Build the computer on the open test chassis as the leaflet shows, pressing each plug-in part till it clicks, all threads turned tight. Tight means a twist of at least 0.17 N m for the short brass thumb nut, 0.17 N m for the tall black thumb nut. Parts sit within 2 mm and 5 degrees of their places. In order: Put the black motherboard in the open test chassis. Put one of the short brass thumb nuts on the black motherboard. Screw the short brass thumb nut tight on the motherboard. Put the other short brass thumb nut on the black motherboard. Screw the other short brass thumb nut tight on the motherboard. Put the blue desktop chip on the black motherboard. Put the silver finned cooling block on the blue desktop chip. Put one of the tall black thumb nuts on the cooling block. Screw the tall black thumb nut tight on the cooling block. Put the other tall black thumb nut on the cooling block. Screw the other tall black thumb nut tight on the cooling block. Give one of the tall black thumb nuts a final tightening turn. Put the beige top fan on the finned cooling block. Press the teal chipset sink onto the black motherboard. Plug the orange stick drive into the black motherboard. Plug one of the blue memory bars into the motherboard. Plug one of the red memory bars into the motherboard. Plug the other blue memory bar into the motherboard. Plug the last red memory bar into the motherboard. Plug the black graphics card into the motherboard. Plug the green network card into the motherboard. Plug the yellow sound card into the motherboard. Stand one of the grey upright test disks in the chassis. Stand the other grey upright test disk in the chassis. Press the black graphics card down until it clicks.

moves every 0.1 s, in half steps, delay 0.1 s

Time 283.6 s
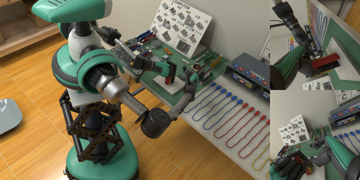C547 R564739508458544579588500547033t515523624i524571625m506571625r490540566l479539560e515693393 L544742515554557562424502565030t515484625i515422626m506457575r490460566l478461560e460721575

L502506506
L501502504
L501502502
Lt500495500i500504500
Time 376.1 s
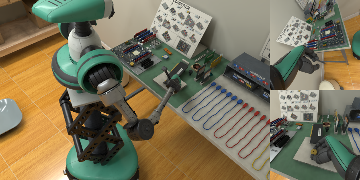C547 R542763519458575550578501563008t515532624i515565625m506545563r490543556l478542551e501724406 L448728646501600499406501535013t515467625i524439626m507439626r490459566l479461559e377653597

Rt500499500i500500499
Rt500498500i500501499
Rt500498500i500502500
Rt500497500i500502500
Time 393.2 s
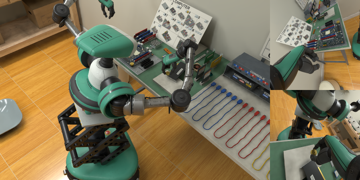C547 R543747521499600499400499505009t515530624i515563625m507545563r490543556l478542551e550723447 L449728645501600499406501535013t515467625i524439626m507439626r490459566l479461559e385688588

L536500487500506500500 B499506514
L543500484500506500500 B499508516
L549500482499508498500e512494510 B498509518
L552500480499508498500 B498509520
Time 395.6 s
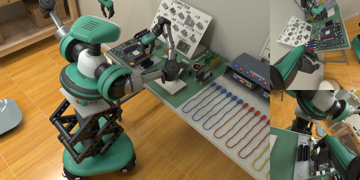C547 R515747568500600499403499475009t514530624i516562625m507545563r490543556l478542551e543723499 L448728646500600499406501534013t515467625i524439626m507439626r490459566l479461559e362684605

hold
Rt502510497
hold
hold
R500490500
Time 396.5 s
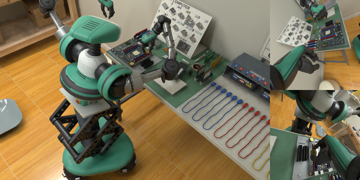C547 R513743569500600499403499475009t515530624i516562625m507545563r490543556l478542551e542721502 L448728646501600499406501534013t515467625i524439626m507439626r490459566l479461559e362684605

R416506544500488500500e474494557
R402522552500486500500e467498566
R398524553500486500500e460500569
R398524553502486499500e452504571
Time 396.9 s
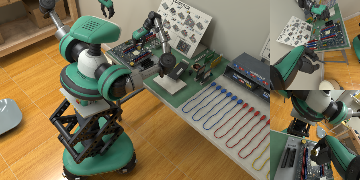C547 R496744578500600499406499467009t515530624i516562625m507545563r490543556l478542550e536720515 L448728646501600499406501534013t515467625i524439626m507439626r490459566l479461559e362684605

R398524551502486499500e446504572
R398524551500488500500e439502570
R396524554500488500500e433490566
R399522551503486501500e428468559
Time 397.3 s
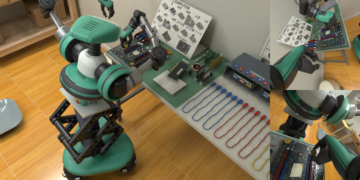C547 R475749589501600498409500458009t515530624i516562625m507545563r490543556l478542550e523719530 L448728646501600499406501534013t515467625i524439626m507439626r490459566l479461559e362683605

R406524546503486501500e425460552
R428526536503490501500e439468536
R453534524502494499500e458494524
R482532513e483508511
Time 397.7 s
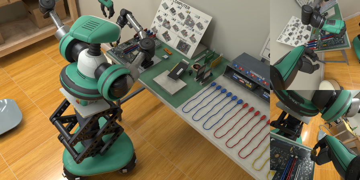C547 R458755597501600499413500450009t515530624i516562625m507545563r490543556l478542550e510714539 L448728646501600499406501534013t515467625i524439626m507439626r490459566l479461559e362684605

R495526504
R500514500
hold
hold
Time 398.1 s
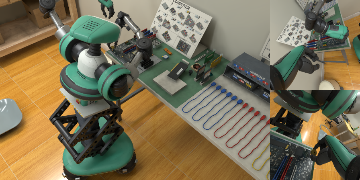C547 R457760598501600499414500450009t515530624i516562625m507545563r490543556l478542550e509716539 L448728646501600499406501534013t515467625i524439626m507439626r490459566l479461559e362684605

hold
hold
R500500500t501512497i501489497
R498502501t502516495i502485495
R497504503t502517495i502484495
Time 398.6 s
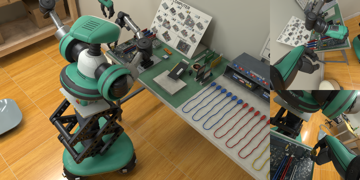C547 R457760598501600499414500450009t515530624i515563625m507545563r490543556l478542550e509716539 L448728646501600499406501534013t515467625i524439626m507439626r490459566l479461559e362684605

R497506503t502517495i503483494
R497506503
R499506503
R500504500
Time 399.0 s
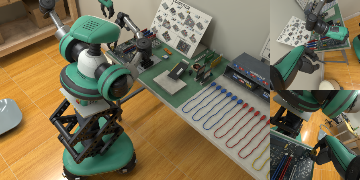C547 R456761599501600499414500450008t515531624i516562625m507545563r490543556l478542550e508717540 L448728646501600499406501534013t515467625i524439626m507439626r490459566l479461559e362684605

hold
R499502498
R500504500
hold
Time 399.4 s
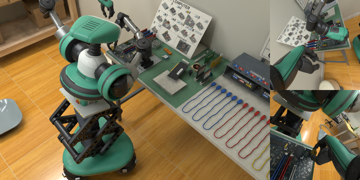C547 R456762599501600499414501450008t515530624i516562625m507545563r490543556l478542550e509717540 L448728646501600499406501534013t515467625i524439626m507439626r490459566l479461559e362684605

R500502500
hold
R499502498
R499502498
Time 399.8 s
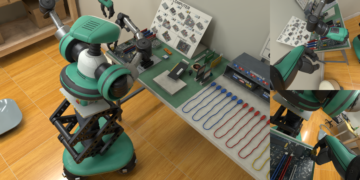C547 R456762599501600499414501450008t515530624i516562625m507545563r490543556l478542550e509717540 L448728646501600499406501534013t515467625i524439626m507439626r490459566l479461559e362684605

R500502500
R500502500
hold
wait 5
Re501518502
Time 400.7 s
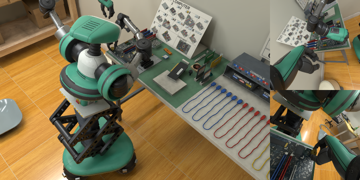C547 R456763599501600499414500450008t515530624i516562625m507545563r490543556l478542550e509718540 L448728646501600499406501534013t515467625i524439626m507439626r490459566l479461559e362684605

Re500530504
R503502501500524500500e522536490
R507502502499570498500
R509502501501606497500
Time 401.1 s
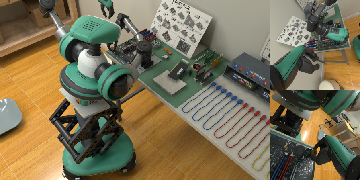C547 R456763599501600499408501460008t515531624i516562625m507545563r490543556l478542550e514723537 L448728646501600499406501534013t515467625i524439626m507439626r490459566l479461559e362683605

R509500501502620499500e592482427
R506500500502618499500e575458427
R504500499502612499500
R504500499503604501500e526416450
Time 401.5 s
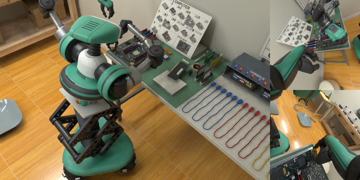C547 R456763599502600498408503539007t515532624i516564626m507545563r490543556l478542550e528716524 L448728646501600499406501534013t515467625i524439626m507439626r490459566l479461559e362683605

R501500497503598501500
R501498497503592501500
R501500497502590499500e469420492
R499500496502592499500e472462511
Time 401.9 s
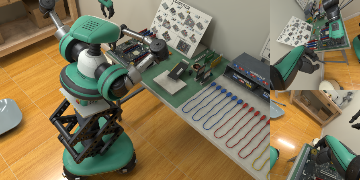C547 R456763599501600498453502588007t515532624i516564626m507545563r490543556l478542550e526698519 L448728646501600499406501534013t515467625i524439626m507439626r490459566l479461559e362684605

R499500496502594499500t503514496e468490529
R499500498502604499500
R497500499499614498500e439512564
R495500498499620498500e431526571
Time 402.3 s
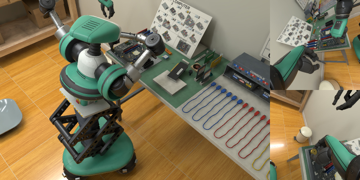C547 R456763599501600499530501595008t516532624i516564626m507545563r490543556l478542550e518697527 L448728646501600499406501534013t515467625i524439626m507439626r490459566l479461559e362683605

R497502497500620500500
R497500499501620497500
R500502500499616496500t501512496i501485495
R500502500499576496500t500505499i500494499
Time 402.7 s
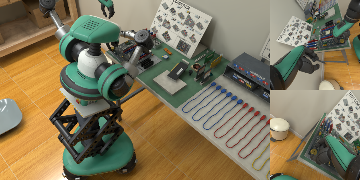C547 R456763599500600500587500550008t516532624i516564626m507545563r490543556l478542550e501701539 L448728646501600499406501534013t515467625i524439626m507439626r490459566l479461559e362683605

R501500497499526498500t499500500i500501500
R501492497500480500500t500499500i501502500e511484489
R501484497500448500500t501498500i501502500
R499480498500420500500t500498500i500502500
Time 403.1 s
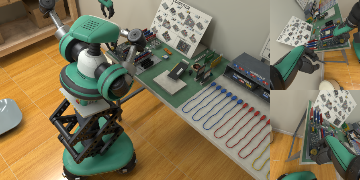C547 R456762599501600499592500539011t516530624i516566626m507545563r490543556l478542550e502700539 L448728646501600499406501534013t515467625i524439626m507439626r490459566l479461559e362684605

R499484496500404500500t500495500i500504500m500500501r500499501l500500501
R499490496500396500500t499494500i499505500m500499505r500498504l501498503e582502450
R501496497500392500500i499503500m500498507l500499504e585512447
R504498499498392501500m500499507r500499507l501497504
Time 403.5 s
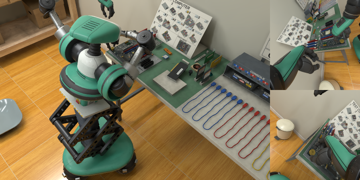C547 R456760599502600499537501593019t515524624i515571626m507543567r490541559l479540553e517700529 L448728646501600499406501534013t515467625i524439626m507439626r490459566l479461559e362684605

R504500500499392503500m500500506r500499505l500499505
R504500500499394503500m500501504r500500504e561552458
R504500500501396502500m500500502r500500502l500501503
R505498502501398502500m500500502r500500502l501500502
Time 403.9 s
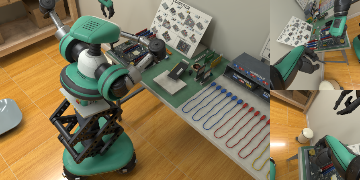C547 R456760599502600498472502596019t515523624i515571626m507543573r490541564l478539558e529710521 L448728646501600499406501534013t515467625i524439626m507439626r490459566l479461559e362683605

R503500503499398503500
R503500503497396503500
R501502502497394503500
R501502502499392503500e453538552
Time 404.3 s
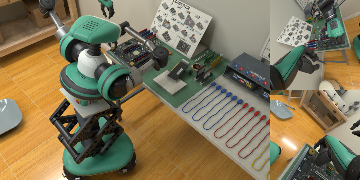C547 R457760599502600498411502545019t515523624i515571626m507543574r490540566l479539559e528724525 L448728646501600499406501534013t515467625i524439626m507439626r490459566l479461559e362684605

R498502501498390501500e440490557
R496504500498392501500e428458559
R494510500500396500500t500501500i500497500e419470558
R494514502501418502500t500505500i500494500e428494546
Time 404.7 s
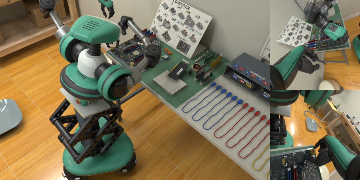C547 R457760599501600498402501480019t515523624i515571626m507543574r490540566l479539559e515720537 L448728646501600499406501534013t515467625i524439626m507439626r490459566l479461559e362684605

R497518499498448501500i500493500
R502512499499476498500t500505500i500493500
R501506497t500504500i501493500
Rt500504500i500498499
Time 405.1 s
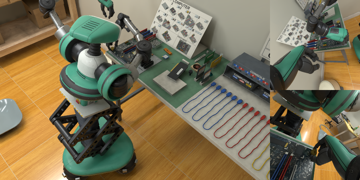C547 R456763599501600499414500449011t515528624i515565626m507543574r490540566l479539559e508721541 L448728646501600499406501534013t515467625i524439626m507439626r490459566l479461559e362684605

Rt500501500i501495499
R501502502500502500500t500507498i501489497m500500499r500500499l500500499
R503500501500534500500t501513496i503483495m500500497r500500497l500500498
R507500502501580497500t501517495i503479493l501500497e574494453
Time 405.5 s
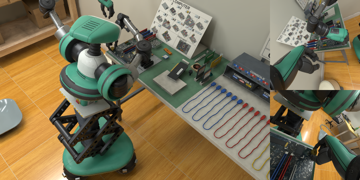C547 R456763599502600498407501463008t515530624i516563626m507543573r490541564l479539558e510722540 L448728646501600499406501534013t515467625i524439626m507439626r490459566l479461559e362684605

R509500501502610499500m500500497r500500497
R508498499502620499500t503515495m500500497r500500497l501501497e588464422
R506498500503616501500m500500497e568442425
R504498499503610501500m500500497r500500497l500500498
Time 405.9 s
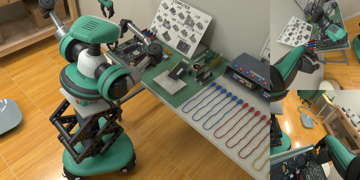C547 R456764599502600498409502541007t515532624i515564626m507544569r490540561l479540555e526715526 L448728646501600499406501534013t515467625i524439626m507439626r490459566l479461559e362684605

R503496497503604501500t502513496m500500497r500500497l500500498e511396449
R501496497502596499500
R499496496502588499500m500500497r499501498l500501498
R499498496502586499500
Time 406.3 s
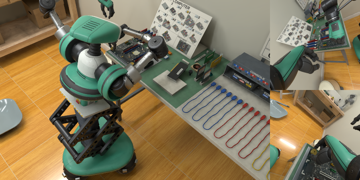C547 R456764599501600498454502589008t515531624i515564626m507544566r490541558l479540552e524693518 L448728646501600499406501534013t515467625i524439626m507439626r490459566l479461559e362684605

R498498494502586499500m500500497r500501498e430414496
R498498494502588499500e450462515
R496500495502598499500m500501498r500501499l500501499e469508537
R497498497502610499500e471546564
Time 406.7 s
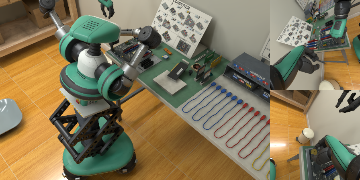C547 R456764599501600499509501600008t514531624i515564626m507544563r490542557l479541552e514684521 L448728646501600499406501534013t515467625i524439626m507439626r490459566l479461559e362684605

R497498497501618497500e471580582
R497498497499622498500r499501499e457598589
R497500499500622500500
R499500498499618498500t502512496i503483494e413526554
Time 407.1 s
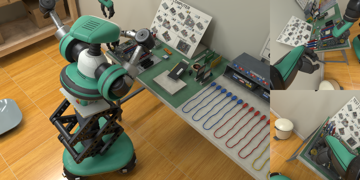C547 R456764599500600499580500560008t515531624i515563626m507545563r490542556l478541551e506700537 L448728646501600499406501534013t515467625i524439626m507439626r490459566l479461559e362683605

R499498496499580498500t501506498i501493498
R499498496499532498500t500501500i500501500r501499500
R499490498500484500500t500499500i500502500
R499482498500450500500t500499500i499502500
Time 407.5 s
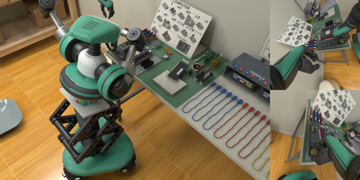C547 R456762599501600499592499538011t515529624i515565626m507545563r490542556l478541551e499700540 L448728646501600499406501534013t515467625i524439626m507439626r490459566l479461559e362684605

R499478498500422500500t500498500i500502500e554480467
R497484497500404500500t500496500i500504500m500500501r500500501l500500501e571486456
R499490496500396500500t500494500i500507499m500498504r500498503l501498503e582500450
R501496497500394500500t500496500i500504499m500498507r500499506l500498505e585518449
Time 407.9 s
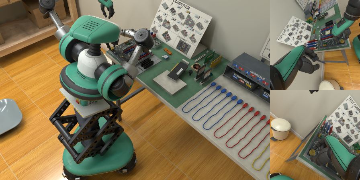C547 R456760599502600499548500588018t515524624i515571626m507543565r491540558l479540553e512698532 L448728646501600499406501534013t515467625i524439626m507439626r490459566l479461559e362684605

R504498499500392500500m499499507l500499503
R504498499499392503500t500499500m499500506r500500503l500500502
R504500500499394503500i500499500m499501505r500500502l500500502e563550457
R505500502499396503500m500500502r500500502
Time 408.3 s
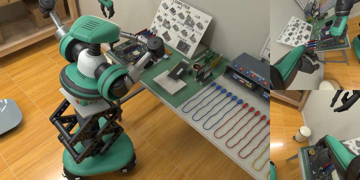C547 R456760598502600498483502599019t515523624i515572625m506543572r491540562l478539556e527706522 L448728646501600499406501534013t515467625i524439626m507439626r490459566l479461559e362684605

R505500502499398503500m500501502
R503500501499400503500r499500502l501500502
R503500501499400503500r499500502
R501500504499396503500
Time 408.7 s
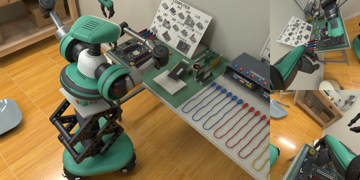C547 R457760599502600499422503563020t515523624i515571625m506543574r490540565l479539558e530719522 L448728646501600499406501534013t515467625i524439626m507439626r490459566l479461559e362684605

R501502504499394503500r500500501l500500501
R498502501498392501500e441512559
R496504500498392501500e432466558
R494508500498394501500e418456561
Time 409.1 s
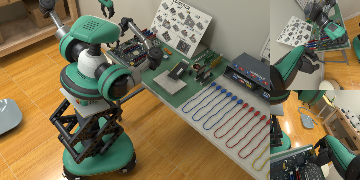C547 R457760599501600499400501492020t515523624i515571625m506543574r490540566l479539559e520723533 L448728646501600499406501534013t515467625i524439626m507439626r490459566l479461559e362683605

R494516500498412501500t500504500i500495500e423482550
R496516500500442500500e444500534
R499514498500472500500t500504500i500495500e472504517
R501506497500490500500t500504500i500495500
